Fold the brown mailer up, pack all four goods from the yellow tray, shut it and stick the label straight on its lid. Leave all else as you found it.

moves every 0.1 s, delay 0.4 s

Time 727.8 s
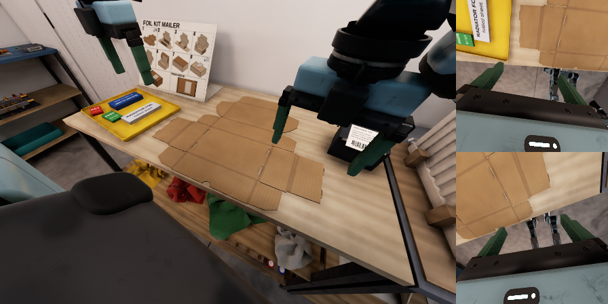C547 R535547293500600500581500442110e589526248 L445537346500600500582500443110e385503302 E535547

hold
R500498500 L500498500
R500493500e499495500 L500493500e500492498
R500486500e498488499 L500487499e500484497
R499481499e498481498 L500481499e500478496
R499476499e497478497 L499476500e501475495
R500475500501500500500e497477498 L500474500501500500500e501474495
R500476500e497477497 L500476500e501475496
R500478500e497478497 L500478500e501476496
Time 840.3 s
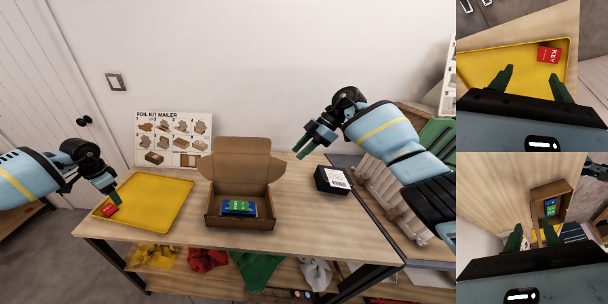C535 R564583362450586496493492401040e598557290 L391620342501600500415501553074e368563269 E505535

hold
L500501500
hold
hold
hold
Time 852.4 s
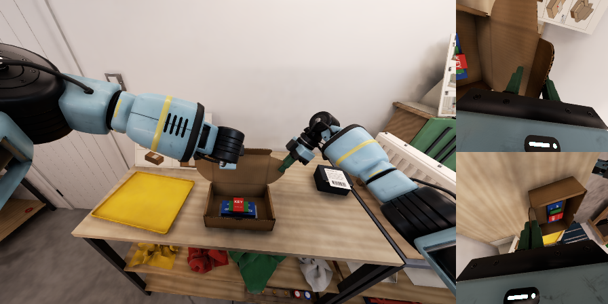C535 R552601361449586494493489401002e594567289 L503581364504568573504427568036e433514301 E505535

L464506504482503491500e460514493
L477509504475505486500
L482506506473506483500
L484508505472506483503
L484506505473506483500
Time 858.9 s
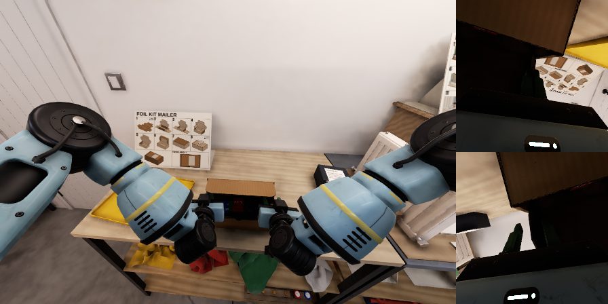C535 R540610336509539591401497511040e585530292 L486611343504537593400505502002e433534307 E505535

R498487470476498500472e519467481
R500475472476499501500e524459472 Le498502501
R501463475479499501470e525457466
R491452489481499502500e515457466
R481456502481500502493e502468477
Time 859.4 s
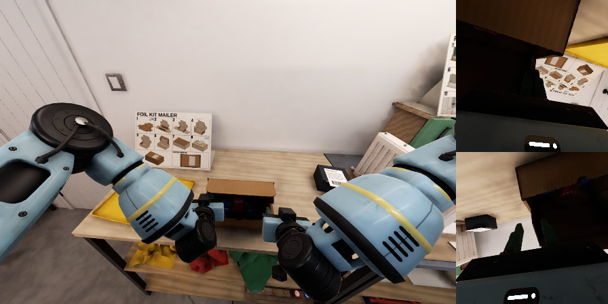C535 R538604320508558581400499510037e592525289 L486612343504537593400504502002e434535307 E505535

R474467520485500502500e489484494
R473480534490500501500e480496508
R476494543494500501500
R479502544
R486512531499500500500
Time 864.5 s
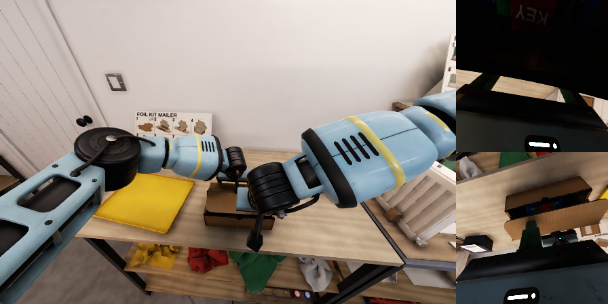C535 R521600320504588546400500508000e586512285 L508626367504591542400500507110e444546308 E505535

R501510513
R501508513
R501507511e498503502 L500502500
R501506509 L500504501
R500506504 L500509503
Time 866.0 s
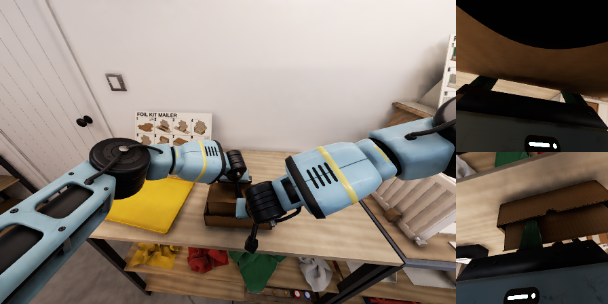C535 R522616325504589546400500508000e583524291 L509632371503591541400501507110e448552309 E505535

hold
R500500501
hold
R500500501
R500500502
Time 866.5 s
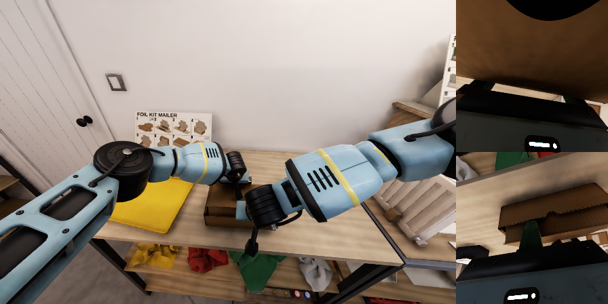C535 R522616324504588547400500508000e583524291 L509633371504591541400501507110e448553308 E505535

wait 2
R504486488499500500500e506487494
R509472479498500500500e514476487 L499505501
R514463490 L494492504
R515463510 L488476508
R511485526e511494494 L479463509502502501500
R505509534e499509505 L471460505500505502500
R502527525500500500500e494519511 L463465501498507503500
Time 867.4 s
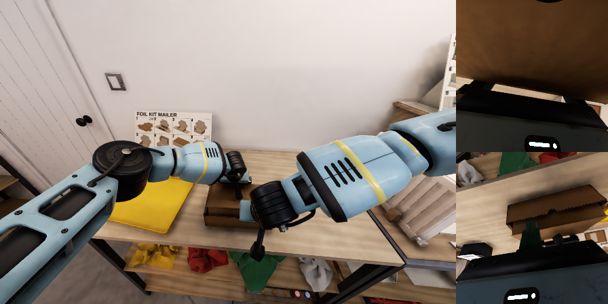C535 R524608319504589545400500508000e586519288 L509633371503591541400500507110e448553308 E505535

R500534510e495520511 L457473497497508503500
R500528502 L455472496497509504500
R500523499 L455475494497510504500
R500522499 L458477494497509504500e464483489
R500520500 L464480496497508504500e472485490
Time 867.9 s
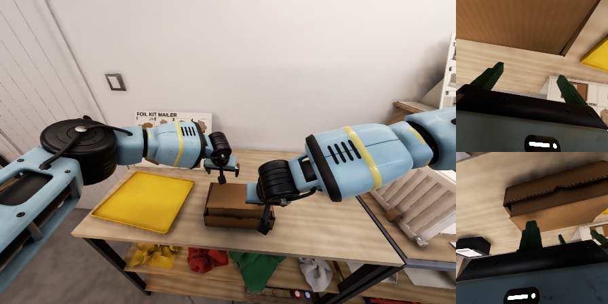C535 R529609330504590544400500508000e591518286 L493615373503591540401497515110e435542308 E505535

R500512500 L479488498
R500507499 L493497499
hold
hold
hold
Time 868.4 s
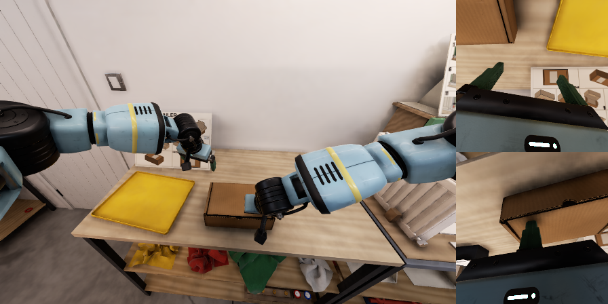C535 R529619331504589546400500508000e589526290 L472602371503593536405491531110e414531303 E505535

hold
hold
hold
L500500502
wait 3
R501487499e502487495
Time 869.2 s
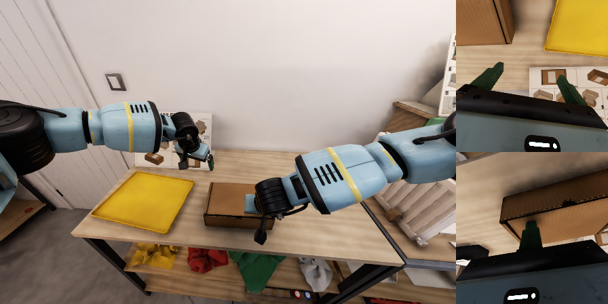C535 R529619331504589546400500508000e589526290 L471602371503594535405491531110e412531303 E505535

R504469500499499499514
R520462505501493494507
R539472506502486487506e530483481
R553485509503481483500e539501481
R559496511503479481506e546516481
R561500512503478480500e551528478
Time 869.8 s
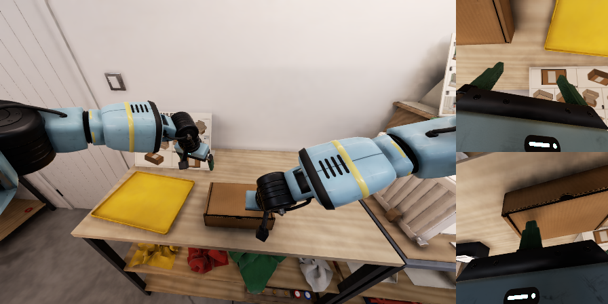C535 R529612331504589546400501507003e590521287 L471602371503594535405491531110e413531302 E505535

R561501511503478480505e548528474
R561501511504479479500e543526471
R560499512504478479506e541524466
R560500511503478479500e538526463
R561499511504478480505e532521461
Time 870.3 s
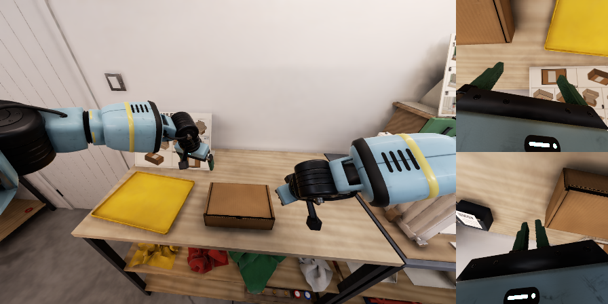C535 R557605336515584552409532474014e612524276 L471602371503594535405491531110e412531302 E505535

R560500512504478480500e528519460
R557500511504479480503e523518462
R549500509503482482500e518515467
R538499507503486486500e512513475
R521499504502492493500
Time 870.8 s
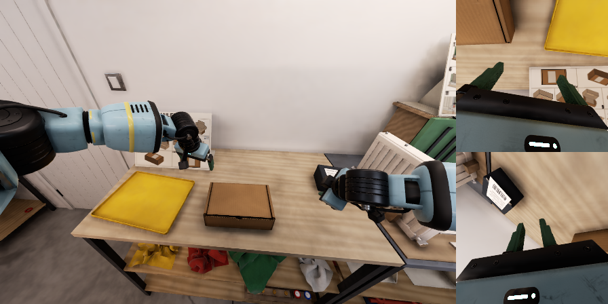C535 R591604341522574564445563446030e633537257 L471602371503594535405491531110e412531302 E505535

hold
R500500501
hold
hold
hold
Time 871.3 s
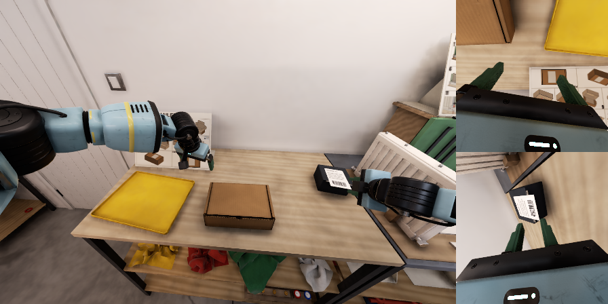C535 R615604346521565574482576438033e642544242 L471602371503594535405491531110e412531303 E505535

hold
hold
R500500499
hold
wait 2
R505512512
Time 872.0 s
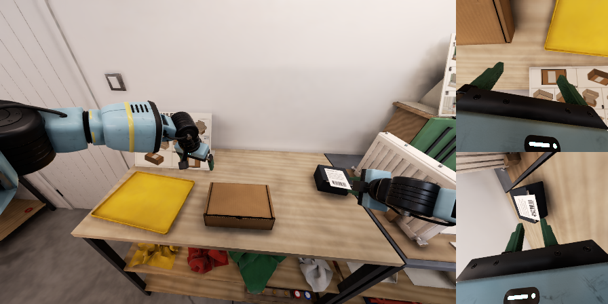C535 R615604346521564574482576438033e642544242 L471602371503594535405491531110e412531303 E505535

R510524524500501499500
R510527527
R508523525
R507520521 L500500500
R505516517500500500478
R503509510
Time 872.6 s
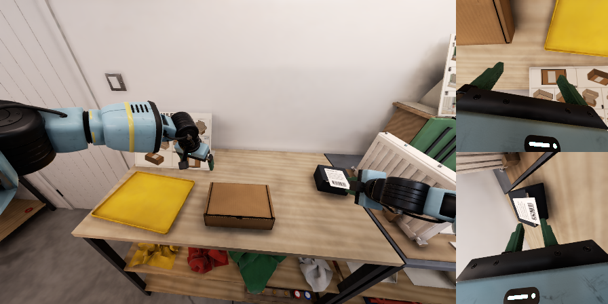C535 R617609351521564574482577438033e640546247 L471602371503594535405491531110e413531303 E505535

R501501504500500501467
R502495505
R501496503
R500500500
R500501498498500500500
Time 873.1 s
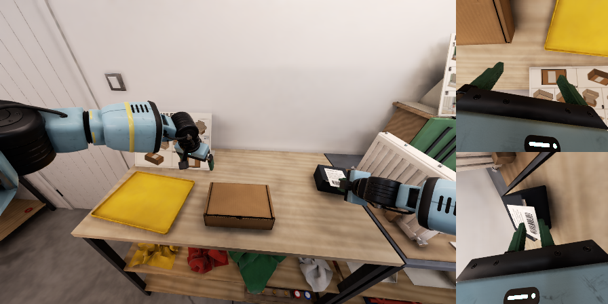C535 R620619360521565573482576438018e636549256 L471602371503594535405491531110e413531303 E505535

hold
R499502498
hold
hold
R500488498e501489497
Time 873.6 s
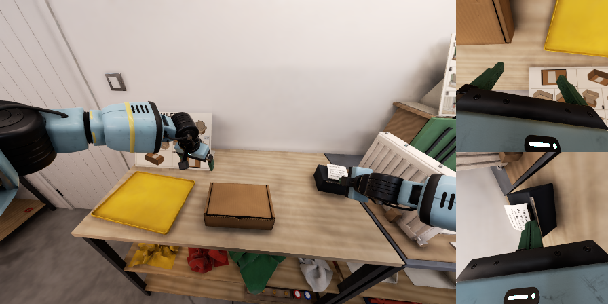C535 R621615362522563574482577439000e636548256 L471602371503594535405491531110e413531303 E505535

R500472499
R499460499
R496460496
R488462494500499500500
R476468491
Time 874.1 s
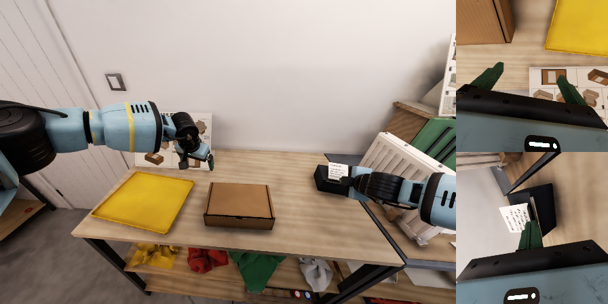C535 R620613361522564574482577438000e636547255 L471602371503594535405491531110e412531302 E505535

R462481490500498500500e497489503
R451494489500497500500e492491512
R447501488499497500500e490494516
R447501488500497500500e487496520
R446503488500497500500e485495522
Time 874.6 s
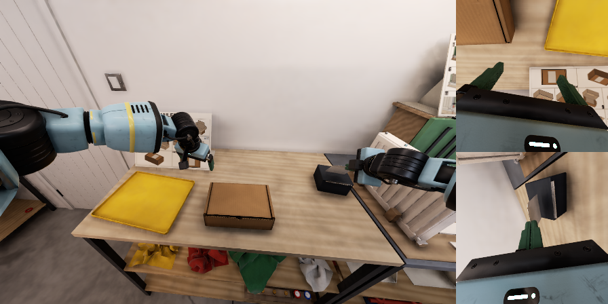C535 R615593359521564574482577438000e637539251 L471602371503594535405491531110e413531303 E505535

R447502488499497500500
R447500489500497500500
R447503488500497500500 L501503499499503500482
R447501488500497500500e473495528 L508502494500515497500
R447500488499497500500e468494529 L515503488501528495466
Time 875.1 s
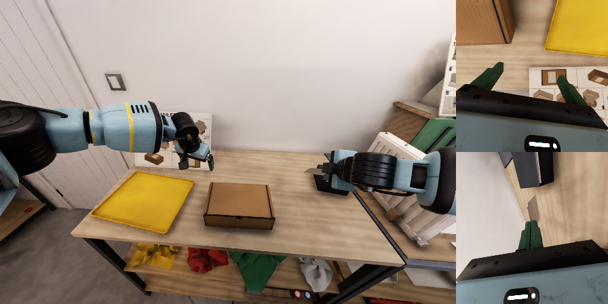C535 R586592353517564575486577437000e631535260 L471602371503594535405491531110e413531303 E505535

R446501488499497500500e467496528 L517504484502534494500
R446501489500497500500e464496527 L518503484502535493477
R447501489500497500500e461498526 L517504483502535493500
R448502489500497500500e459500524 L517504483502535493478
R448502488500497500500e458501521 L517504483502535493500
